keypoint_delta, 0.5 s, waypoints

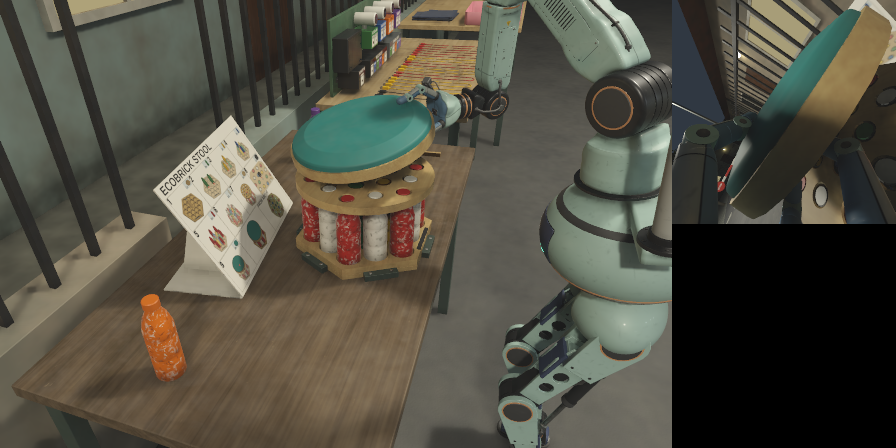R 136 415 1102, -91 -1 -42, -2 100 2, 39, tips 0 -40 147, 4 21 138, -7 21 139. Base. Camera 724, -2 54 84, 100 4 0

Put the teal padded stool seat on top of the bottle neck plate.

R509547501495547499507516503t500540482i495470490m511472487 B500500500
